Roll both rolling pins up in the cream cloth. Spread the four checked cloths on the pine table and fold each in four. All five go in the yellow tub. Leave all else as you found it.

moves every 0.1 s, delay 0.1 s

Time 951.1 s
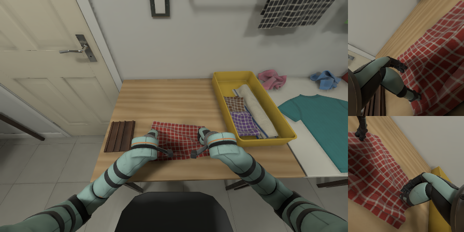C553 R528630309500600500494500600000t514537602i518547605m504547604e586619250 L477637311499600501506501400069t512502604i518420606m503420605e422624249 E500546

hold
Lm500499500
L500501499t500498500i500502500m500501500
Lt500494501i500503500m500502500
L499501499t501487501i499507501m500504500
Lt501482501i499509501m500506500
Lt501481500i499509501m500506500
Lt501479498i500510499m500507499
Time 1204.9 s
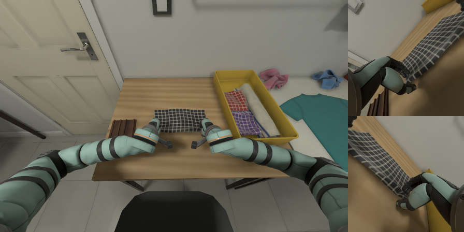C554 R532632323500599517501483599029t512518604i518560605m503561605e602598268 L479632324501599517499517401030t513482604i518439605m504439605e406602277 E500546

R500500494493500500500t500493500i500507500m500507500 L500500494493500500500t500506500i500494500m500494500
R500501493492500500500 L499500494492500500500
R500501493492500500500 L499501494492500500500t500504500
R500501494494500500500 L500501495494500500500
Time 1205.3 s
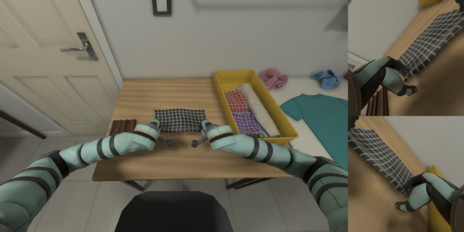C554 R531633320500600506501494600040t512513604i518566605m503566606e602598269 L479633322500600506498506400040t512487604i518434605m504434605e407603277 E500546

R499501495496500500500 L500502495496500500500
R500501495 L500502496
R500501496 L500501497
Rt501499500i500501500m500501500 L500499498t500501500i500499500m500499500
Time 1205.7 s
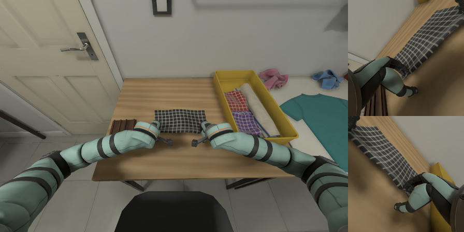C554 R532634318500600500501500600044t512511604i518567605m503568606e601598269 L479634320500600500498500400043t512489604i518433605m504433605e407603276 E500546

R499493499 L500492499
R500485499t500498500i500502500m500502500 L499485499t500502500i500498500m500498500e501495505
R500480499t500498500 L499480499m500498500e501494507
R500479499 L500479499
